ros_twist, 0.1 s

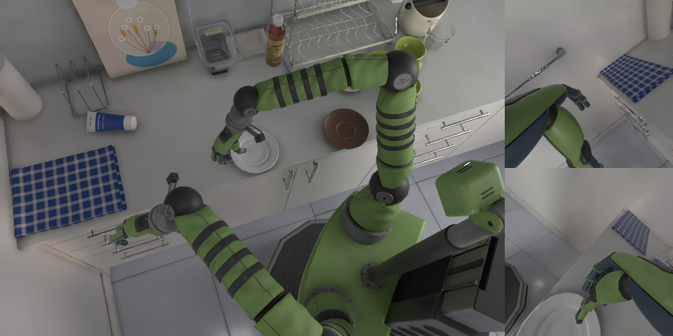R 529 -102 61, -14 -20 -97, 57 79 -24, 36, tips 15 15 146, 23 66 144, 6 65 144. L 580 244 204, 0 0 -100, -81 -59 0, 118, tips 15 27 141, 23 -110 144, 6 -110 144. Camera 269 350 1177, 16 -36 -92, -90 -44 2

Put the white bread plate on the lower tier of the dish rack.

right_twist: {linear: {x: 0.000, y: 0.001, z: -0.003}, angular: {x: 0.00, y: 0.00, z: 0.00}}
right_gripper: {position: 0.033}
right_thumb: {thumb_x: -0.009, thumb_y: -0.028, thumb_z: -0.009}
right_index: {index_x: 0.000, index_y: 0.027, index_z: 0.010}
right_middle: {middle_x: 0.005, middle_y: 0.020, middle_z: 0.000}
left_twist: {linear: {x: 0.000, y: 0.000, z: 0.000}, angular: {x: 0.00, y: 0.00, z: 0.00}}
left_gripper: {position: 0.118}
left_thumb: {thumb_x: 0.000, thumb_y: 0.000, thumb_z: 0.000}
left_index: {index_x: 0.000, index_y: 0.000, index_z: 0.000}
left_middle: {middle_x: 0.000, middle_y: 0.000, middle_z: 0.000}
